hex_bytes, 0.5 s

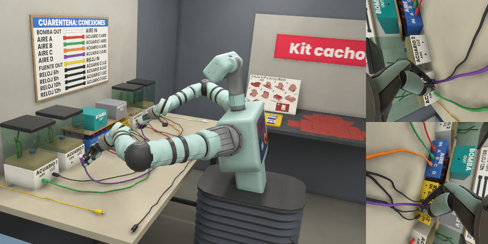R -186 595 1732, -17 72 67, -94 7 -32, 0, tips 13 32 104, 14 48 105, 6 38 53. L -357 596 1240, -55 72 -42, 55 -7 -83, 0, tips 13 -31 104, 14 -46 106, 6 -38 53. Base. Camera 1501, 2 30 95, 100 -7 0

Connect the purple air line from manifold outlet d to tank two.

9129DE7515607CB491FFF8008008008008008008008008008F264E77BA807E2B5FFFF8027C77ED80283A7E1800800800800800800
